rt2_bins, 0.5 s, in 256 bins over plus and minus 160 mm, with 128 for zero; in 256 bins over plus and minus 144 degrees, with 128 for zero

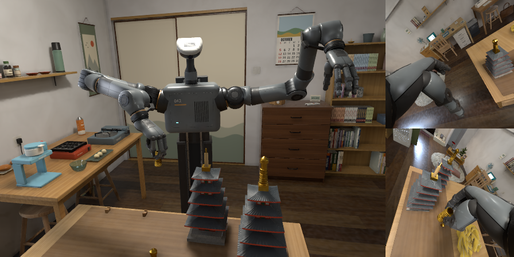R 520 -120 335, -2 -1 -100, 66 75 -2, 13, tips 17 31 123, 25 63 125, 6 57 123, -14 42 57. L 497 504 545, 0 0 -100, -100 0 0, 96, tips 17 13 122, 29 -106 123, 6 -107 125, -18 -107 121. Base. Camera 1400 44 681, -96 -3 -28, -2 100 -4

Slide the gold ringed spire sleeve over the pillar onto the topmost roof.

0 134 207 197 128 128 120 254 128 128 128 128 128 128 128 128 128 128 128 128 128 128 128 128 128 128 0 128 128 128 128 128 128 128 128 128 128 128 128 128 128 128
